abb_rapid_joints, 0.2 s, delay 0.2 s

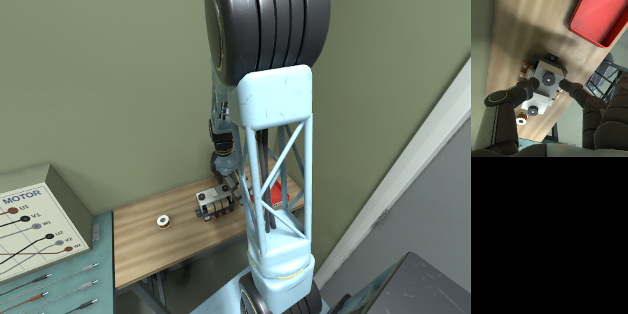R joints 8 13 -12 130 4 38 147, 498 -152 987, -1 0 -100, -98 -18 1, 38, tips 0 -32 176, 30 125 156, 0 29 178, -30 125 156. Torso joints 488. Camera 7 153 1647, 61 -44 -66, -59 -81 0
MoveAbsJ [8.3,13.1,-11.8,130.0,4.0,37.7,146.9], vmax, fine, tool0;
g_MoveTo 37.9;
Set_thumb [0.0,-31.9,175.9];
Set_index [30.3,125.2,156.3];
Set_middle [0.0,29.3,178.3];
Set_ring [-30.3,125.2,156.3];
Set_torso [488.0];

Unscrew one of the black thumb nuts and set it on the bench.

MoveAbsJ [7.7,15.0,-12.3,130.6,4.4,35.3,149.4], vmax, fine, tool0;
g_MoveTo 37.4;
Set_thumb [0.0,-32.5,176.1];
Set_index [30.3,124.7,156.1];
Set_middle [0.0,29.0,178.6];
Set_ring [-30.3,124.7,156.1];
